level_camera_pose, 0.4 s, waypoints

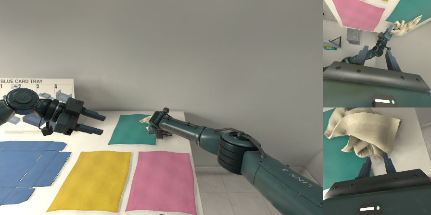R 3 552 525, 8 88 47, 99 -1 -14, 36. L -216 335 365, 76 61 22, -14 -18 97, 50. Base. Head 0 35. Camera 1364, 0 58 81, 100 0 0
R501638381508588547599499486036 L446584341576561522486482597050 B500500500 E500500

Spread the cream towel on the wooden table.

R501641383508587548599499486036
